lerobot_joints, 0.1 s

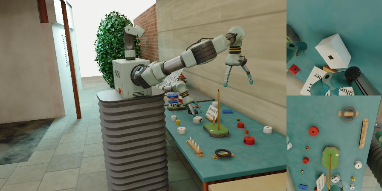R joints 129 57 -114 90 -113 124 25, 473 -400 390, 0 0 -100, -78 63 0, 142, tips 0 -82 147, 71 41 147, -71 41 147. L joints 43 34 -53 104 -149 88 149, 519 98 58, 26 -41 -87, -46 74 -48, 79, tips 0 -26 105, 51 -29 147, -51 -29 147. Torso joints 416. Base. Camera -346 -1420 643, 29 93 -23, 95 -31 -7
{"right_j1.pos": 129.0, "right_j2.pos": 57.5, "right_j3.pos": -113.6, "right_j4.pos": 89.8, "right_j5.pos": -113.5, "right_j6.pos": 124.4, "right_j7.pos": 25.1, "right_grip.pos": 100, "right_thumb_x.pos": 0.0, "right_thumb_y.pos": -81.8, "right_thumb_z.pos": 146.7, "right_index_x.pos": 70.7, "right_index_y.pos": 40.8, "right_index_z.pos": 146.7, "right_middle_x.pos": -70.7, "right_middle_y.pos": 40.8, "right_middle_z.pos": 146.7, "left_j1.pos": 42.8, "left_j2.pos": 33.8, "left_j3.pos": -52.8, "left_j4.pos": 103.7, "left_j5.pos": -149.4, "left_j6.pos": 88.3, "left_j7.pos": 148.6, "left_grip.pos": 56, "left_thumb_x.pos": 0.0, "left_thumb_y.pos": -26.4, "left_thumb_z.pos": 105.5, "left_index_x.pos": 50.7, "left_index_y.pos": -29.0, "left_index_z.pos": 146.8, "left_middle_x.pos": -50.6, "left_middle_y.pos": -29.0, "left_middle_z.pos": 146.8, "t1.pos": 416.3, "forward.pos": 0.0, "left.pos": 0.0, "turn_left.pos": 0.0}

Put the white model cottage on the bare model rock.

{"right_j1.pos": 129.0, "right_j2.pos": 57.4, "right_j3.pos": -113.6, "right_j4.pos": 89.8, "right_j5.pos": -113.5, "right_j6.pos": 124.4, "right_j7.pos": 25.1, "right_grip.pos": 100, "right_thumb_x.pos": 0.0, "right_thumb_y.pos": -81.8, "right_thumb_z.pos": 146.7, "right_index_x.pos": 70.7, "right_index_y.pos": 40.8, "right_index_z.pos": 146.8, "right_middle_x.pos": -70.7, "right_middle_y.pos": 40.8, "right_middle_z.pos": 146.8, "left_j1.pos": 42.3, "left_j2.pos": 33.6, "left_j3.pos": -52.8, "left_j4.pos": 103.2, "left_j5.pos": -149.5, "left_j6.pos": 87.6, "left_j7.pos": 148.4, "left_grip.pos": 56, "left_thumb_x.pos": 0.0, "left_thumb_y.pos": -26.4, "left_thumb_z.pos": 105.5, "left_index_x.pos": 50.4, "left_index_y.pos": -29.4, "left_index_z.pos": 146.7, "left_middle_x.pos": -50.4, "left_middle_y.pos": -29.4, "left_middle_z.pos": 146.7, "t1.pos": 416.3, "forward.pos": 0.0, "left.pos": 0.0, "turn_left.pos": 0.0}
